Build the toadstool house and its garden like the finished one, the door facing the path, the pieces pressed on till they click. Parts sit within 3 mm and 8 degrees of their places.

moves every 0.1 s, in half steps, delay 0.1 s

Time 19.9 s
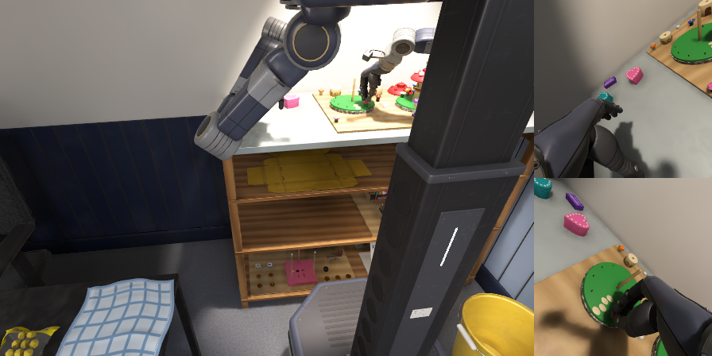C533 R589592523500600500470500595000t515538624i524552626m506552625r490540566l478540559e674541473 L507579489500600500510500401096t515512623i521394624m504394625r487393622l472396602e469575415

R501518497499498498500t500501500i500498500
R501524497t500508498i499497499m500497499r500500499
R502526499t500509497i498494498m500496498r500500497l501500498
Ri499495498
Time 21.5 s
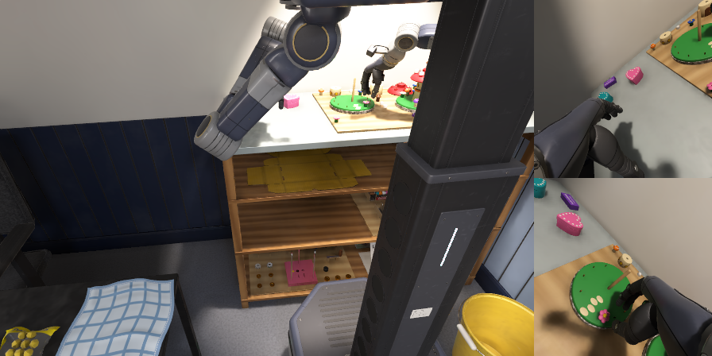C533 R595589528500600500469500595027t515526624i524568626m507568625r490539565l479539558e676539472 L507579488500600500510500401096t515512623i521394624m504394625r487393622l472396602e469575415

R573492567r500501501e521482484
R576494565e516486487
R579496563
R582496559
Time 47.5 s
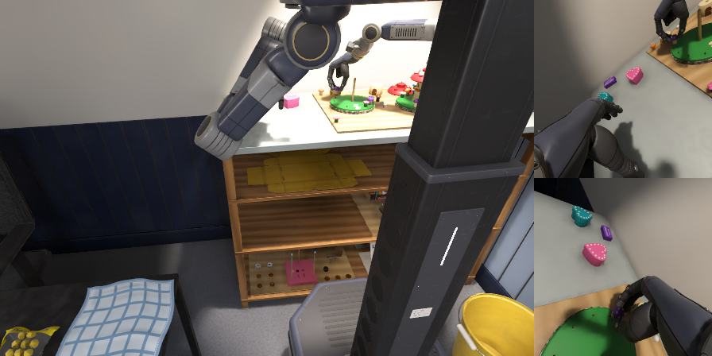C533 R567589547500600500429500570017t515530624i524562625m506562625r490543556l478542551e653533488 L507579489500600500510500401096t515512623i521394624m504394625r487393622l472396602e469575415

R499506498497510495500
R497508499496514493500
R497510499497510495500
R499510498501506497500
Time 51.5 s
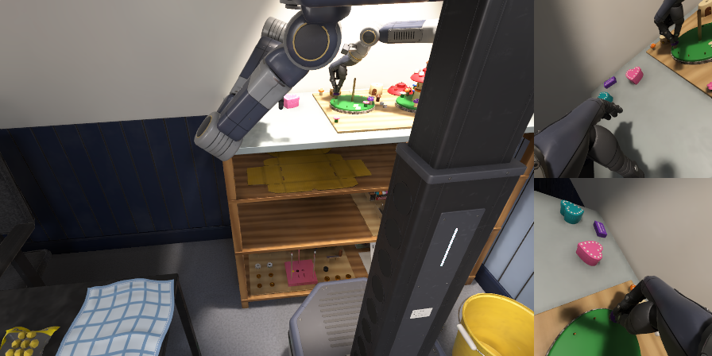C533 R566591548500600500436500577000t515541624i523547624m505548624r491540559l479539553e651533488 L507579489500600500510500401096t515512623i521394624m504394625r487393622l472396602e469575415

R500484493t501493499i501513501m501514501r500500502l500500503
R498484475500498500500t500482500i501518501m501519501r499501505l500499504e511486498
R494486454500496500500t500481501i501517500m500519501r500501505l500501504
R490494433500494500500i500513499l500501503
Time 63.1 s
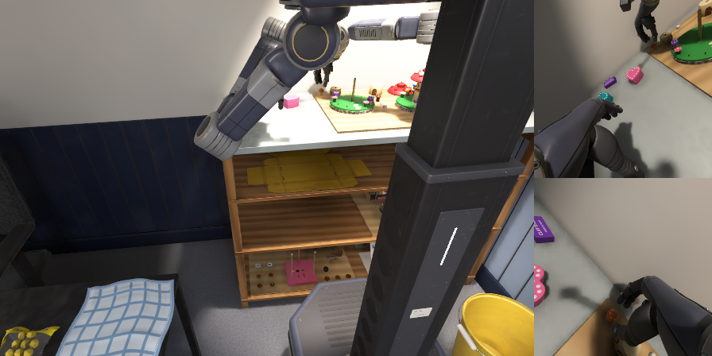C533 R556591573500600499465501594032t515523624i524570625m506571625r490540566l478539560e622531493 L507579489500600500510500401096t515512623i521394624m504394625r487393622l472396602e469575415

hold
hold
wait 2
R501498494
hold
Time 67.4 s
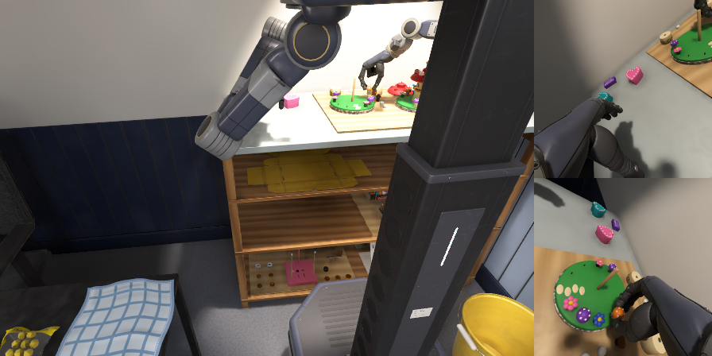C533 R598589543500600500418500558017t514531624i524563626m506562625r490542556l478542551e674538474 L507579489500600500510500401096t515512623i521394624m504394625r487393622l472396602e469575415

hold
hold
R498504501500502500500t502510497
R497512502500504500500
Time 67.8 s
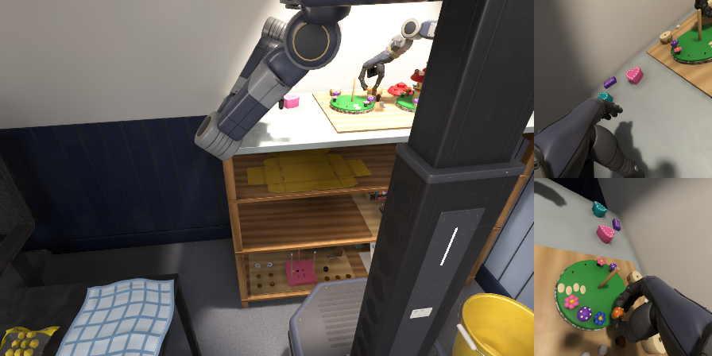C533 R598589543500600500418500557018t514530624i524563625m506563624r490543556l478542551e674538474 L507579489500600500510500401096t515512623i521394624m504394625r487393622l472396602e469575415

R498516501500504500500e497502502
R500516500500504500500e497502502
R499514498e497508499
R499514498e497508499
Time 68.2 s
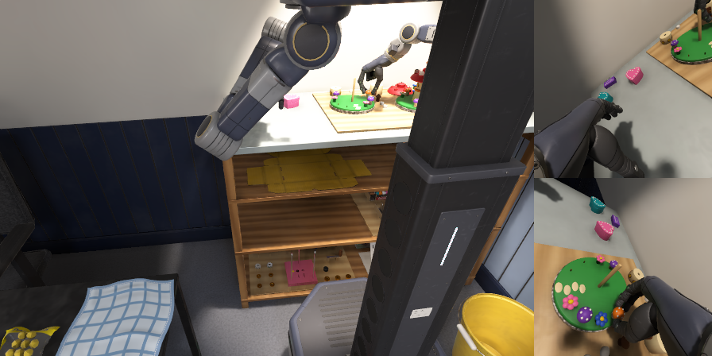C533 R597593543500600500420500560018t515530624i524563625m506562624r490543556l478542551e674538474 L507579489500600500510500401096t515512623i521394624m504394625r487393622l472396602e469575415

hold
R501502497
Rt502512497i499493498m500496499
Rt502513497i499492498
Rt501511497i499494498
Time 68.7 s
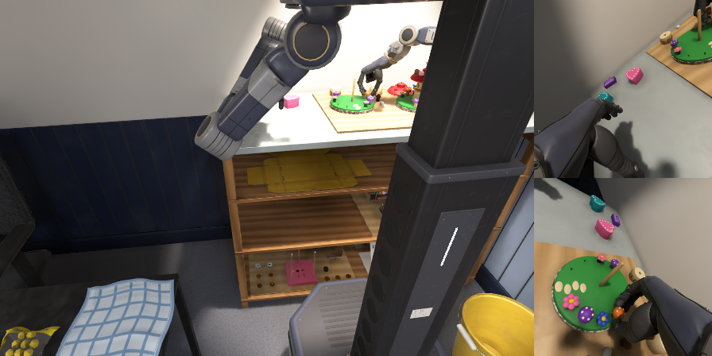C533 R597594543500600500420500560018t515530624i524563625m506562624r490543556l478542551e673539474 L507579489500600500510500401096t515512623i521394624m504394625r487393622l472396602e469575415

Rt500504499i499498499m500499499
Rt500499500i500501500m500501500
Rt500498500i500502500m500502500
R501500497t500497500i500503500m500504500
Rt500497500i500503500
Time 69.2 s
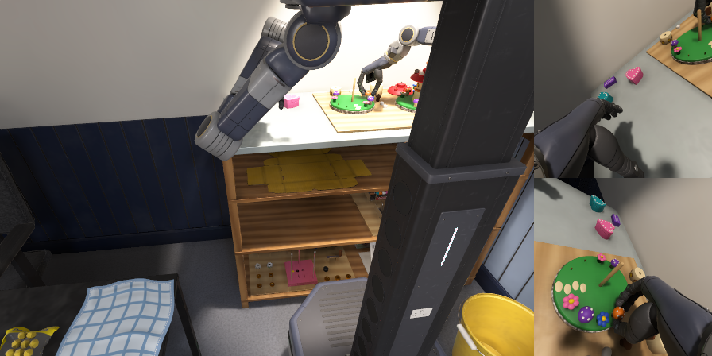C533 R597594543500600500420500560021t514529624i524564625m506564625r490543556l478542551e673539474 L507579489500600500510500401096t515512623i521394624m504394625r487393622l472396602e469575415

Rm500502500
Ri500502500m500501500r500499502l500499501
Rt501499500m500501500r500498506l501498505
Rm500501501r500499505l500498504
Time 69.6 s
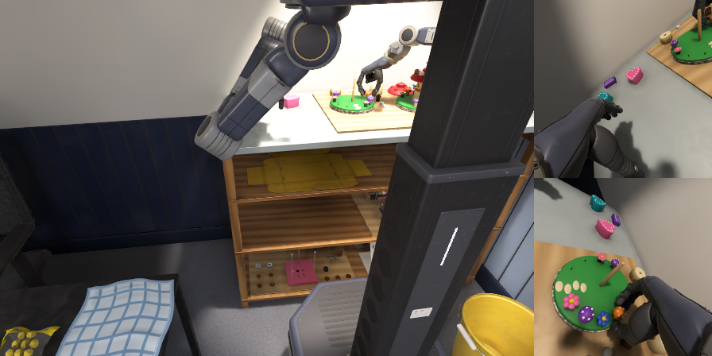C533 R597594543500600500420500560027t514526624i524568625m506567625r490542557l478541551e673539474 L507579489500600500510500401096t515512623i521394624m504394625r487393622l472396602e469575415

R501496497m500501501r500499503l501498504
R501492497r500498503l500499504
R501488497t500504500i500496500m500496500r500499505l501499504
R499484498t500505500m500495500
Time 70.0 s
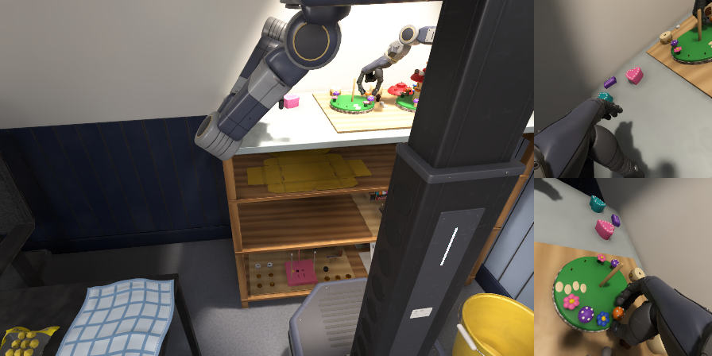C533 R597593543500600500420500560028t515525624i524568625m507568625r490540562l478539557e674539474 L507579489500600500510500401096t515512623i521394624m504394625r487393622l472396602e469575415

R499482498i500495500m500495500
R501484497t500504500i500495500m500495500
R501486497t500504500i500495500m500495500
R501490497t500504500i500495500m500494500
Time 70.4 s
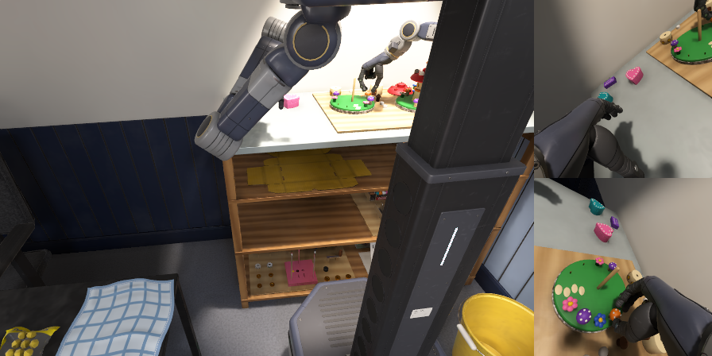C533 R597590543500600500420500560016t515531624i524562625m506561626r490540566l479539559e674538474 L507579489500600500510500401096t515512623i521394624m504394625r487393622l472396602e469575415

Rt500504500i499495500m500494500
Rt500504500i500495500m500494500
R499500498t500504500i500495500m500494500
R499506498t500504500i500495500m500495500
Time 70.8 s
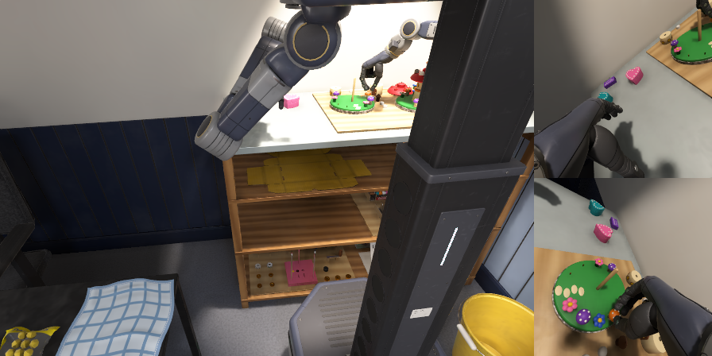C533 R597589543500600500420500560005t515536624i524556625m507554626r490540566l479539559e674537474 L507579489500600500510500401096t515512623i521394624m504394625r487393622l472396602e469575415

R501512497t500504500i500495500
R501514497t500504500
R501518497t500505500
R502520496t500505498i499497499m499500500
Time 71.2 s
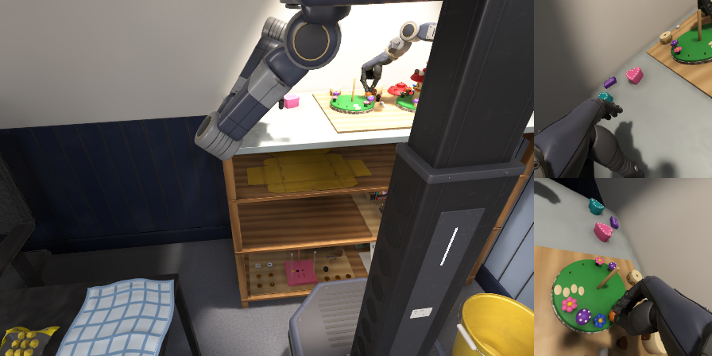C533 R597591543500600500420500560000t515539625i524551626m506548624r490540566l479539559e674538474 L507579489500600500510500401096t515512623i521394624m504394625r487393622l472396602e469575415

R501522494t500508497i499496499m500497500r500500498l500501498
R501522494r500500497
Rl500500498
Rr500501497l500501498
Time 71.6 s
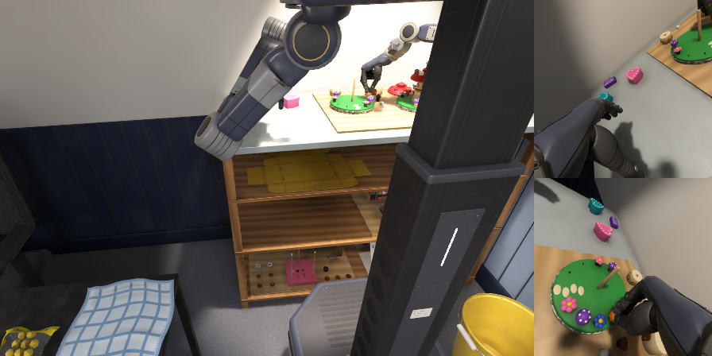C533 R597591544500600501420499560000t515539624i524550626m506546623r490540564l479539558e673539474 L507579488500600500510500401096t515512623i521394624m504394625r487393622l472396602e469575415

hold
R502518496
R502508496e502498499
R502496499500500500500m499500500l501500499e503492501
R502490499t500502499i500502500m500506501r500500501l501500500e503492501
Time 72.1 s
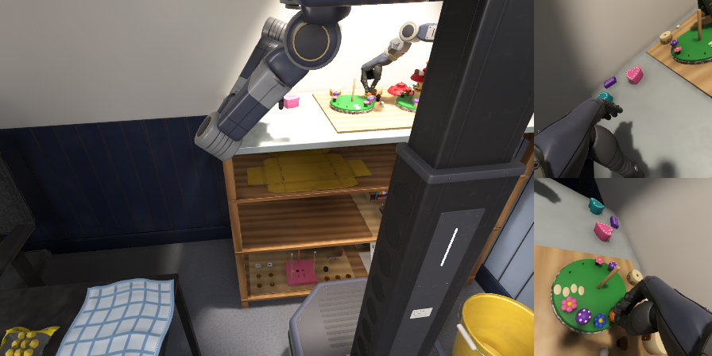C533 R597591544500600500420500560000t515539624i524550626m506546624r490541561l478540556e673538474 L507579489500600500510500401096t515512623i521394624m504394625r487393622l472396602e469575415

R506484501501502502500t500492500i501512501m501516501r500500502l501499502
R521476510500504500500t500484500i501516500m501522501l500499504
R541474523500504500500t500484501i500519501r500500502l500499503
R565480534500506500500i499512499r500500502
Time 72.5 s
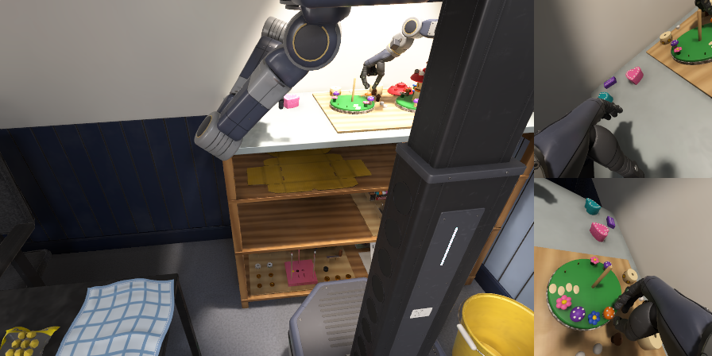C533 R600587546500600500421500561017t515530624i525561626m507564625r490541563l479539558e674537474 L507579489500600500510500401096t515512623i521394624m504394625r487393622l472396602e469575415

R582486542500508500500r500500502l500500501e511496491
R589488542500510500500e512492490
R591490534500510500500r500499501e512494490
R595494524500510500500e515500486
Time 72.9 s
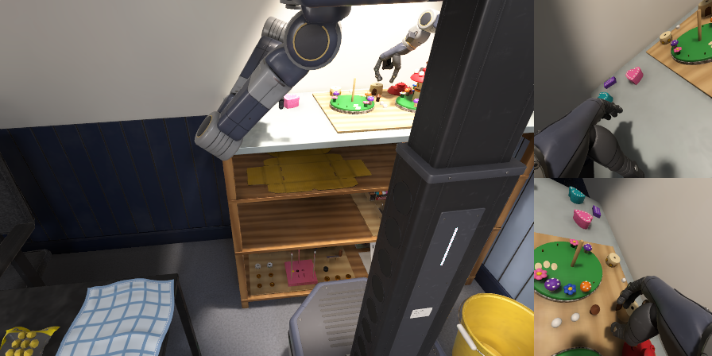C533 R618584555500600500425500566032t515523625i524570625m507570625r490541565l479539559e677535472 L507579489500600500510500401096t515512623i521394624m504394625r487393622l472396602e469575415

R598496515500512500500e517502482
R600500499500512500500e525504472
R598504486500510500500e527508465
R595508474499510498500e530508459
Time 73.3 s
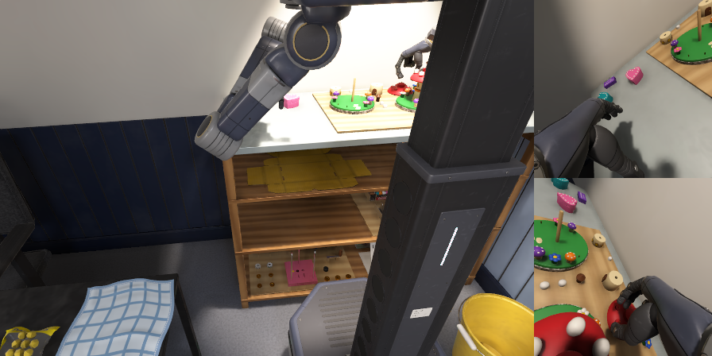C533 R640584557499600500431499572032t515523625i524570625m507570625r490540566l479539560e682536467 L507579489500600500510500401096t515512623i521394624m504394625r487393622l472396602e469575415

R591508464499512498500e531508453
R586512453500510500500e534510442
R581514449500510500500
R574518449500508500500
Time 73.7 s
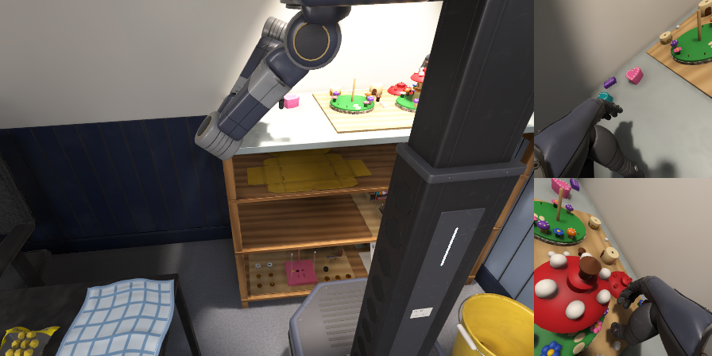C533 R661587549500600500437500578032t515523625i524570625m507570625r490540566l479539560e689538455 L507579489500600500510500401096t515512623i521394624m504394625r487393622l472396602e469575415

R562522452500506500500
R542522465499504498500
R520518480499504498500
R506510491
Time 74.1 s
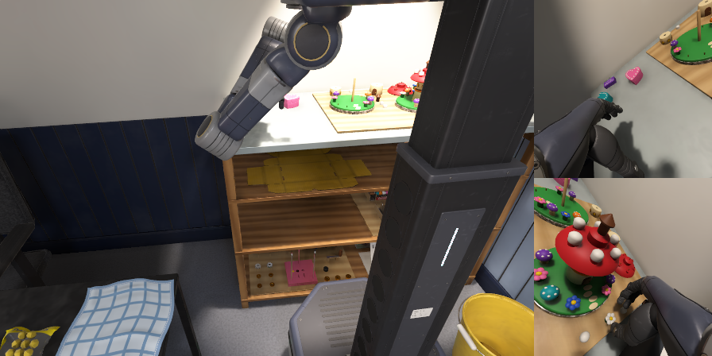C533 R673591540500600500441500581032t515523625i524570625m507570625r490540566l479539560e693542444 L507579489500600500510500401096t515512623i521394624m504394625r487393622l472396602e469575415

R501502497500500500500
R499498498
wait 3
R497498499
hold
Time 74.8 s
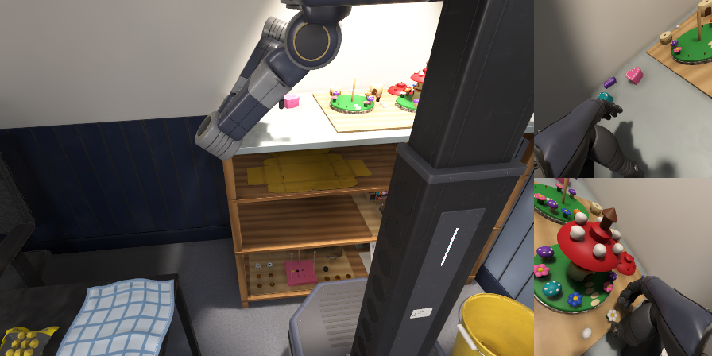C533 R673592539500600500441500581032t515523625i524570625m507570625r490540566l479539560e693543443 L507579489500600500510500401096t515512623i521394624m504394625r487393622l472396602e469575415

hold
hold
R499506498
R498514497
R498524497
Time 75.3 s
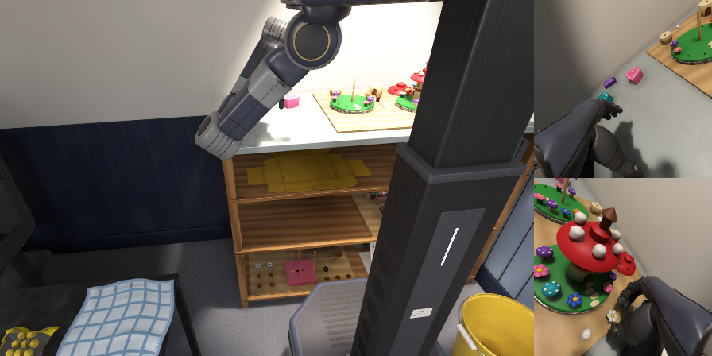C533 R673593540500600500441500581032t515523625i524570625m507570625r490540566l479539560e693543443 L507579489500600500510500401096t515512623i521394624m504394625r487393622l472396602e469575415

R501528497e497508499
R501522497
R499514498
hold
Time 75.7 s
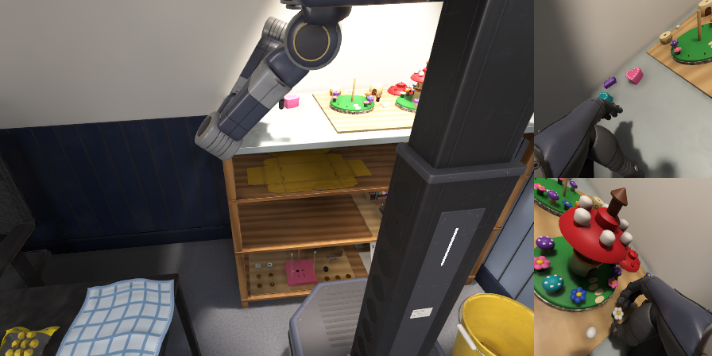C533 R673598539500600500441500581032t515523625i524570625m507570625r490540566l479539560e693545443 L507579489500600500510500401096t515512623i521394624m504394625r487393622l472396602e469575415

R499500498
Rt500506500i500497501m500495500
Rt500507500i500496501
Ri500495500m500495500
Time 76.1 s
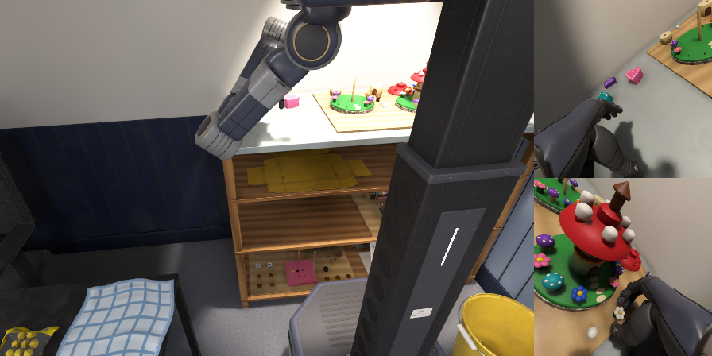C533 R673599539500600500441500581031t515524625i524570625m507569625r490540566l479539560e692546443 L507579489500600500510500401096t515512623i521394624m504394625r487393622l472396602e469575415

Rt500506500i500493500m500494500
Rt499506500i500493500m500494500
Rt499501500i500494500m500499500
Rt500507498i499498499m499498499
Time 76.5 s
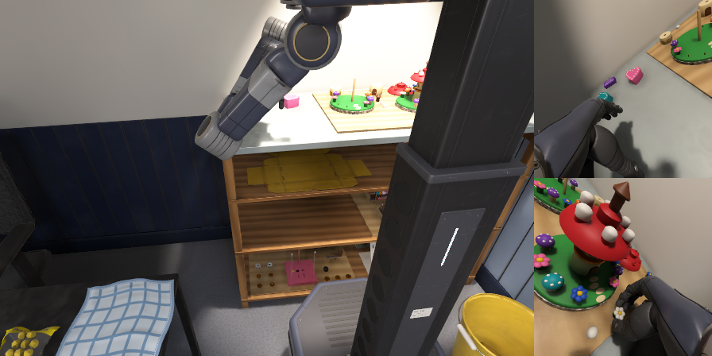C533 R673599540500600500441500581019t515530625i524564626m507563626r490540566l479539560e692546443 L507579489500600500510500401096t515512623i521394624m504394625r487393622l472396602e469575415

Rt501513496i499497498m499496498r500501498l500500498
R499498498t502516495i499496498m499494497r500500497l501500497
R497486499t501511496m500495497
R494470502t501510497i499494498r500500497l501501497
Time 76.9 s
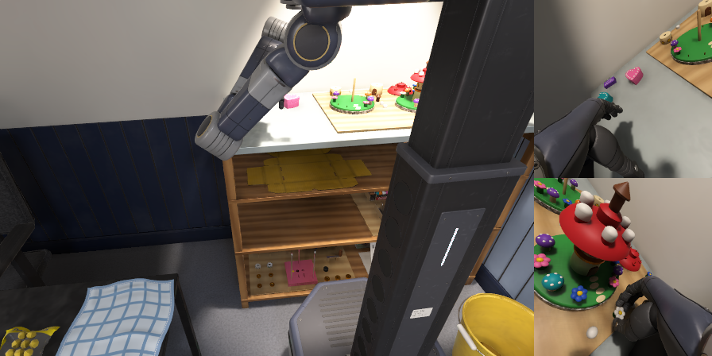C533 R673599540500600500441500581017t515532625i524564626m506563626r490540564l479539558e692546443 L507579489500600500510500401096t515512623i521394624m504394625r487393622l472396602e469575415

R478458514502508499500m500494498r500500497
R460452531502516499500l500500498
R439454545500522500500t501511497r500500497l500500498e492462543
R424460555500526500500l500500498e486458555
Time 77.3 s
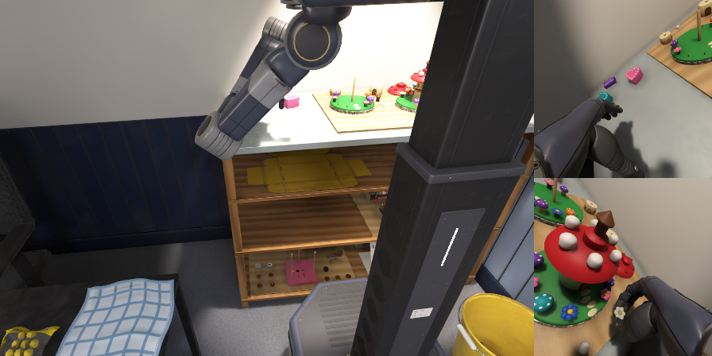C533 R669591543500600500446500584017t516532624i524563625m506563625r490540561l479540555e693542446 L507579489500600500510500401096t515512623i521394624m504394625r487393622l472396602e469575415

R415470553500530500500t501512497r500501497l500501498e479462559
R410474549500534500500i499494498l500501498e471466562
R405478541500534500500t500512496e465464563
R401482531501536502500t500513496r499501499e459468562
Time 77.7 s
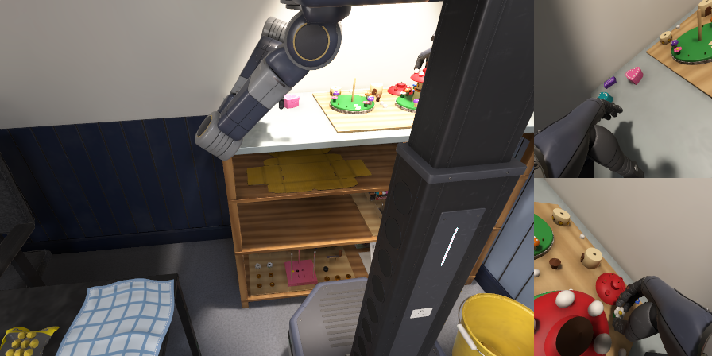C533 R650584556500600499467501594017t516532625i524563625m506563625r490541558l479541552e688533459 L507579489500600500510500401096t515512623i521394624m504394625r487393622l472396602e469575415

R398486519503536501500l500501499e454472561
R396490506502536499500i499493498m500494497e448472560
R396498491500536500500t501514496m500493497r500501499e445482555
R396504480501536502500e442494550
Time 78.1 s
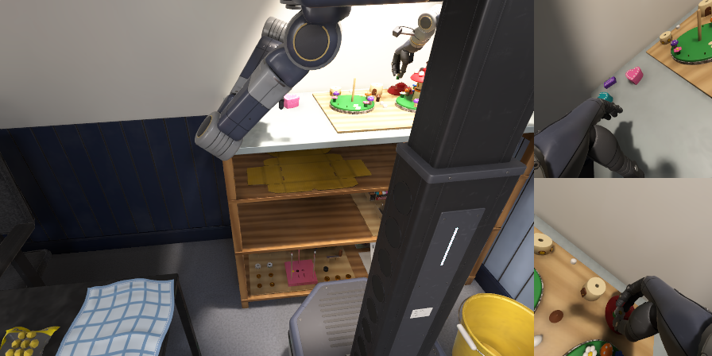C533 R628582561501600500493500600016t515532624i524563625m506563625r490542557l478542551e679526472 L507579489500600500510500401096t515512623i521394624m504394625r487393622l472396602e469575415

R399510470501536502500r500502499e436498549 Le498498501
R404514463500534500500e431500548
R410520461500530500500e429512542
R422524465500524500500e434514534
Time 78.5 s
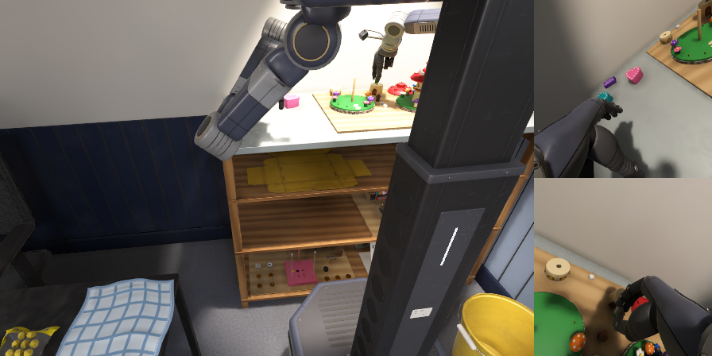C533 R605584555501600500519500598016t515532624i524563625m506563625r490543556l478542551e665525483 L507579489500600500510500401096t515512623i521394624m504394625r487393622l472396602e469575415

R449526473498516501500e452514522
R477522484498510501500e472514511
R493512493e491506504
hold
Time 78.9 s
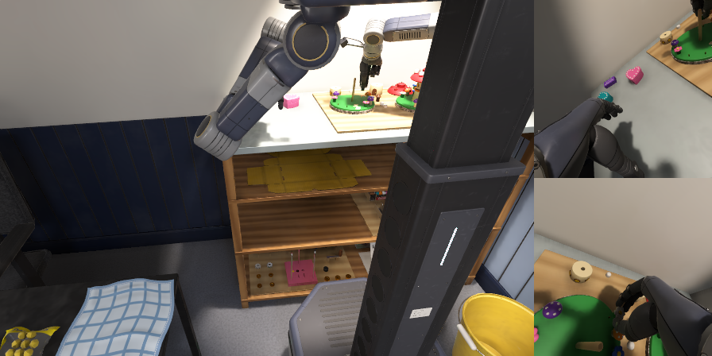C533 R593589549501600500532500595016t515532624i524563625m506563625r490543556l478542551e654528488 L506579489500600500510500401096t515512623i521394624m504394625r487393622l472396602e469575415

hold
hold
hold
hold
hold
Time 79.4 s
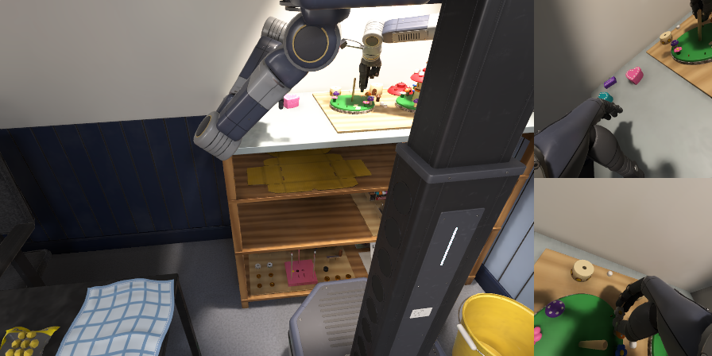C533 R593590549500600499533500595016t515532624i524563625m506563625r490543556l478542551e654528488 L507579489500600500510500401096t515512623i521394624m504394625r487393622l472396602e468575416

R503500498
hold
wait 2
R502504499503496501500
R502508499503492501500
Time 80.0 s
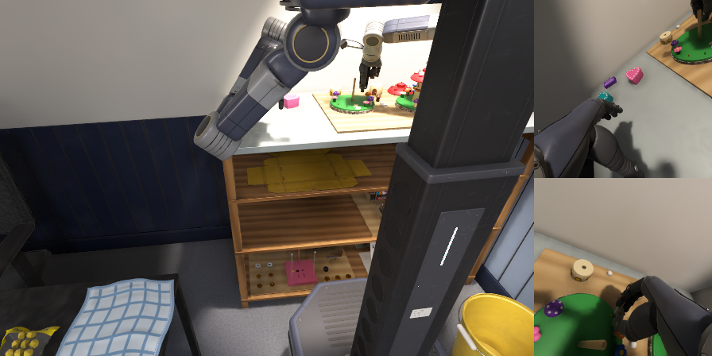C533 R593590549500600499533500595016t515532624i524563625m506563625r490543556l478542551e654528488 L507579489500600500510500401096t515512623i521394624m504394625r487393622l472396602e468575416

R501512497500490500500
R501514497500492500500
R501516497501496502500
R501514497t500511497i499494498m500495498
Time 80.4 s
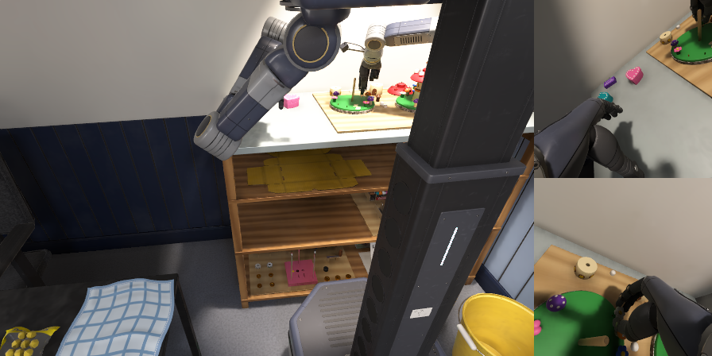C533 R593593549500600500527500596016t515532624i524563625m506563625r490543556l478542551e656529487 L507579489500600500510500401096t515512623i521394624m504394625r487393622l472396602e468575416

R502508499500500500500t500504499i500498499m500498499
R502502499t500499500i500501500m500501500
Rt500498500i500502500m500502500
Rt500497500i500504500m500503500
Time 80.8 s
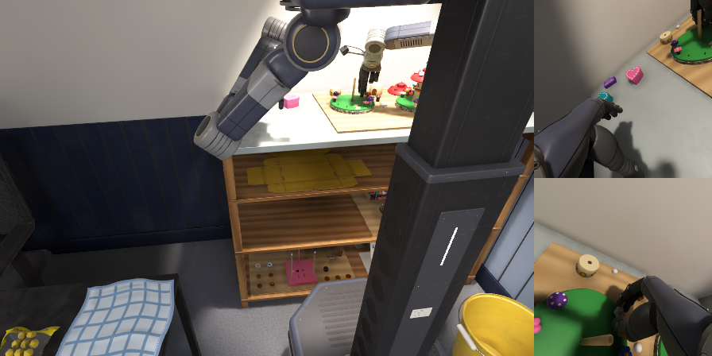C533 R593595549500600501526500597018t515531625i524564625m506563625r490543556l478542551e656531487 L507579489500600500510500401096t515512623i521394624m504394625r487393622l472396602e468575416

Rt500496500i500504500m500504500
hold
Rt500497500i500501500r500498503l501498502
Rr500496505l500499503
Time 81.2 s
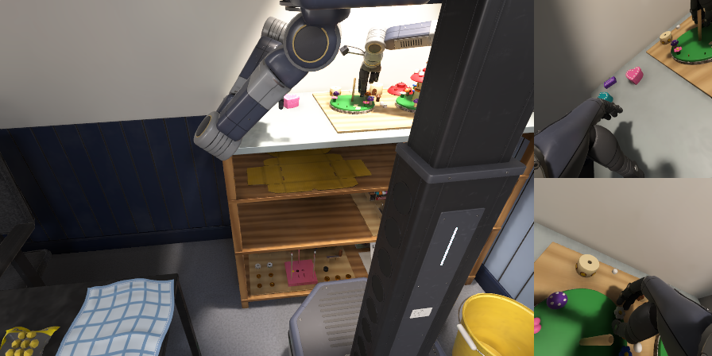C533 R593595549500600500526500597026t515527625i524568625m506567625r490543556l478542551e656531487 L507579489500600500510500401096t515512623i521394624m504394625r487393622l472396602e468575416

R501498497r500499505l501498506
R501496497r500499503
R502490499r500500502l500499502
R502486499t500505500i500497500m500496500r500499505l500499503
